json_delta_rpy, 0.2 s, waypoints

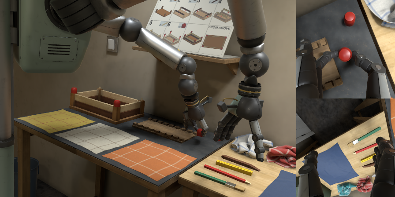R 508 -381 167, 0 0 -100, 0 100 0, 126, tips 0 -75 145, 23 74 147, 0 74 147, -23 74 147. L 690 11 50, 48 8 -88, -1 -100 -9, 24, tips 0 21 144, 23 -83 144, 0 -22 146, -23 -80 144. Base. Camera -138 -969 480, 48 85 -24, 88 -47 9

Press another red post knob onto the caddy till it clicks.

{"right": {"position": {"x": -0.2, "y": 0.2, "z": 0.2}, "rotation": {"roll": -0.1, "pitch": -0.1, "yaw": 0.0}}, "left": {"position": {"x": -18.9, "y": 4.1, "z": 24.1}, "rotation": {"roll": 0.0, "pitch": 0.1, "yaw": 0.5}, "grip": 0.08, "thumb": {"thumb_x": 0.0, "thumb_y": -30.3, "thumb_z": -15.9}, "index": {"index_x": 0.0, "index_y": -4.9, "index_z": -3.6}, "middle": {"middle_x": 0.0, "middle_y": 45.5, "middle_z": -28.3}, "ring": {"ring_x": 0.0, "ring_y": 0.9, "ring_z": 0.5}}, "base": {"forward": 0.0, "left": -0.1, "turn_left": 0.0}}
